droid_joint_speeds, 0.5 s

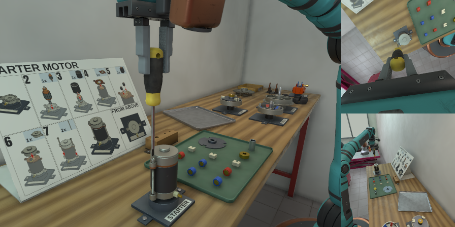R joints -43 10 67 0 103 -107, 557 458 299, 0 0 -100, -50 -86 0, 30. Camera 387 825 339, 34 -90 -29, -93 -36 3

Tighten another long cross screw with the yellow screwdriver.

[0.00, 0.00, 0.00, 0.00, -0.01, -0.04, 0.79]
